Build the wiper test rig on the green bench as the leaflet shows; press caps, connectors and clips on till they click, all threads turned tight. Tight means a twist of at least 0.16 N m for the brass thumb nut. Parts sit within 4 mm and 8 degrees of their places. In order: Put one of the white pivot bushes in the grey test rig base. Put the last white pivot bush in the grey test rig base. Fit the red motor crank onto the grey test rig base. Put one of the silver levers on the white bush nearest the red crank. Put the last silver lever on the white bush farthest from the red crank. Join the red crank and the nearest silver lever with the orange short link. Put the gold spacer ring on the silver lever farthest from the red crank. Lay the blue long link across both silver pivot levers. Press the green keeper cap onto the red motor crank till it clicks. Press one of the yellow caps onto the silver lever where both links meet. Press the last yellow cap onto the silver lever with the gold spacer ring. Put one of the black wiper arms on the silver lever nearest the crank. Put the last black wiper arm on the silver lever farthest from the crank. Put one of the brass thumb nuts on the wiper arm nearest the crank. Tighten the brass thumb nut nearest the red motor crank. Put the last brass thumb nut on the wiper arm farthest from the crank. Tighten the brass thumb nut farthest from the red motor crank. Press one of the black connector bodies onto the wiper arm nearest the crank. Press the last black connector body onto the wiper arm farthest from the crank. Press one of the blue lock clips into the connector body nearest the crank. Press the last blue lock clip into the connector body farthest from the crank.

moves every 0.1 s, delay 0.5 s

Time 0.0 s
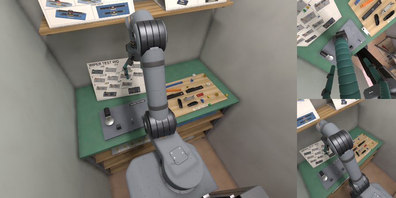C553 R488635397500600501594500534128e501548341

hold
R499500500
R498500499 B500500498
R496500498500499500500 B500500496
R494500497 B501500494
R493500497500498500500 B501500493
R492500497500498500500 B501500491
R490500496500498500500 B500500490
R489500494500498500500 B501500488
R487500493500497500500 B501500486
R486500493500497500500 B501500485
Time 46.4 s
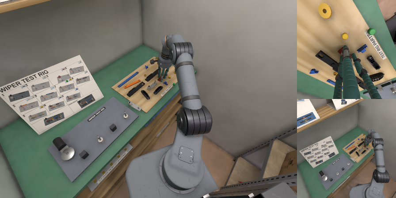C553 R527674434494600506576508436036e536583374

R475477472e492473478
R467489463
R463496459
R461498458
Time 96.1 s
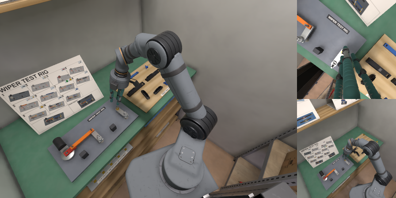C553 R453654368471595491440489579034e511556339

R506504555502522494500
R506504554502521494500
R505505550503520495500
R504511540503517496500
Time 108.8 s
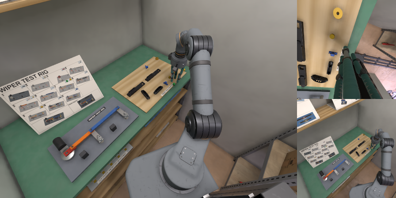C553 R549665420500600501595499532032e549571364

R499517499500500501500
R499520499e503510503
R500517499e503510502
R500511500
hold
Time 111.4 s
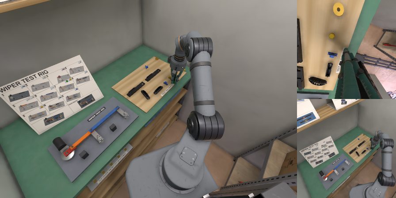C553 R547668418499600501594500534016e549571363

R458495465499487501500
R458495466499487500500
R457495466499487500500e482493481
R457495465499487500500
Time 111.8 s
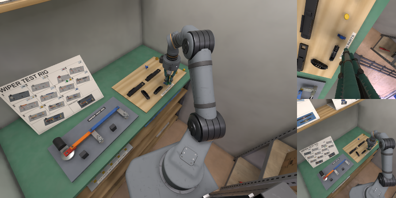C553 R533660406500600502586499551016e542560353

R458495465499488500500
R458495466499488500500
R458495466499487500500
R458495466499487501500
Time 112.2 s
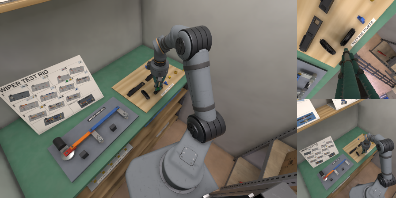C553 R514657391500600502574499567016e534554344

R458495465499487501500
R458495466499487500500
R458495466499487500500
R457495466499487500500
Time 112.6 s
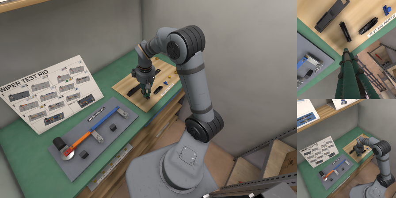C553 R493655374500600502558499581016e523550334

R458494466500487501500
R458494466500488501500
R458495466500488500500
R458495466500487500500
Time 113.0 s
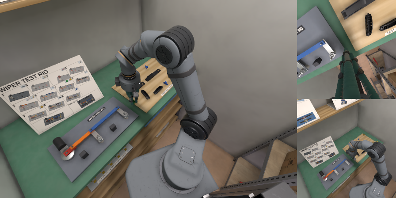C553 R477653361500600501543499590016e516549329

R458495466499487500500e472508489
R459495466499487501500
R459495466500487501500
R458495465500487501500
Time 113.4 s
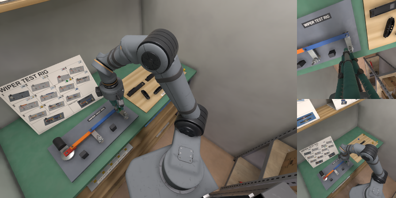C553 R458650346499600501525499597016e505549324

R457495466500487500500
R458496466500487500500
R459496467500487501500
R460499468500487501500
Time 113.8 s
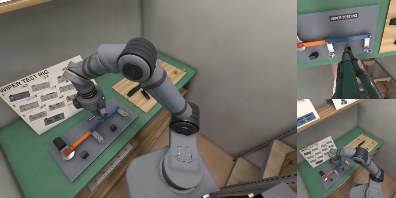C553 R437648329500600500503500600016e489553317

R464505471500488501500
R474517478500492501500
R485525487
R494522495
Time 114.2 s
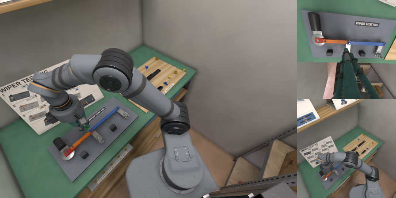C553 R421646316500600500486500599016e477556312

R499515499
R500507501
hold
hold
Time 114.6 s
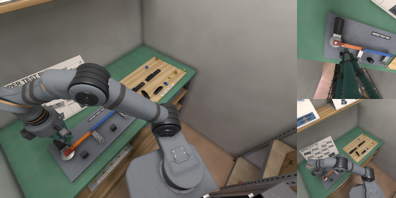C553 R405651303500600500469500595016e462563304

R501500500500499500500
hold
hold
hold
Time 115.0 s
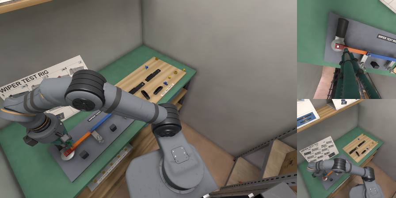C553 R404656302499600500469500595016e461565304

R500506500
R500511500
R500513500
R500512500
R500510500
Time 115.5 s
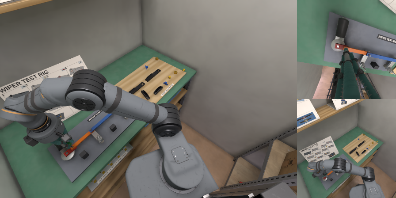C553 R404656302499600500468500595016e461565304

R500508500
hold
hold
R500500500
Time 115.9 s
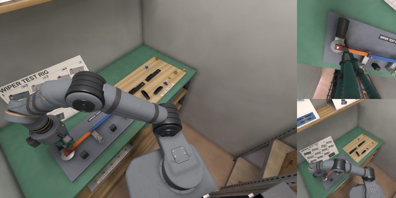C553 R404660302499600500468500595016e460566304

hold
R500501500
R500504500e499506500
R500508500
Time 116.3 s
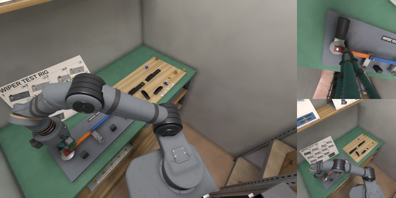C553 R404663302499600500468500595016e459568304

R500509500
R500511500
R500511500
hold
R500507500
R500502500
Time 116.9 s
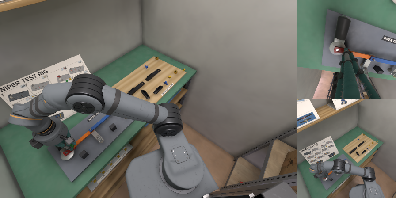C553 R404663302499600500468500595016e459568304

R500499500
R501496501
R501496501
hold
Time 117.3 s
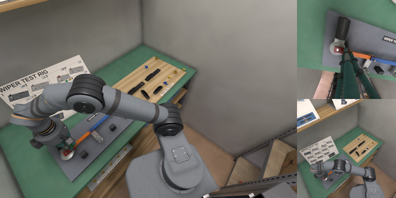C553 R403664302498600500468499595016e459569304

hold
hold
hold
R501501501
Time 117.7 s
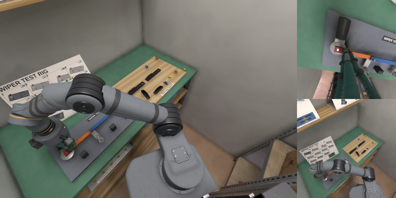C553 R404663302499600500468500595016e460568304

R501503501
R501503501
R500502501500500499510
R500501501500500500509
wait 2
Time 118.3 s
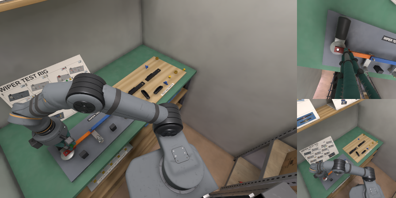C553 R404663302499600500468500595016e460568304

hold
R500500500
hold
hold
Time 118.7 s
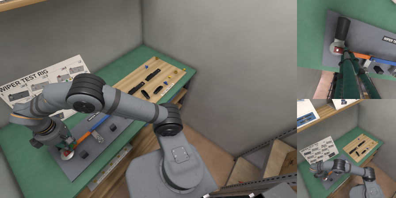C553 R404664302499600499468500595025e460568304

R501493500
R502485502500501500500
R510480510500505500500
R519481518500509499506
R528488528500512499500
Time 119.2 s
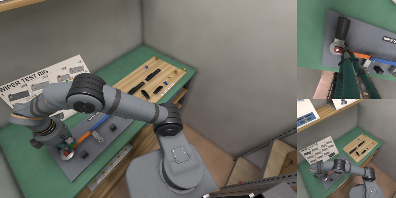C553 R404663302499600500468500595025e460568304

R535497535500514500500
R539501538500515500500
R539501538500515499500
R538501538500514499500
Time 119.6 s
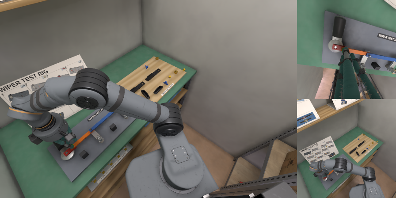C553 R409656306499600500475500597025e465563307

R537502537500514500500
R538502538500515500500
R539501539500515499500
R538501538500514499500
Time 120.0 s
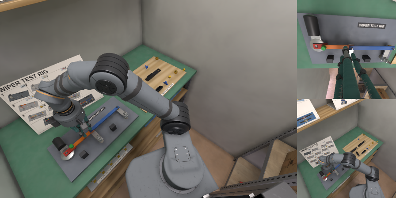C553 R423655320498600500494500600031e475559313

R538502538500514499500e527500516
R538501538500515500500
R539501538500515500500
R538502538500514499500
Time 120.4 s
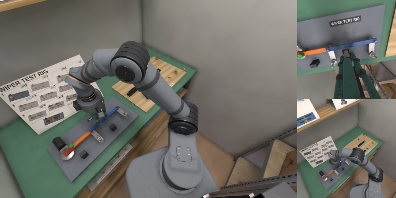C553 R441656339498600500519500598031e491555323

R538502539500514499500
R539501539500515500500
R540501539501515500500
R539501538501514499500
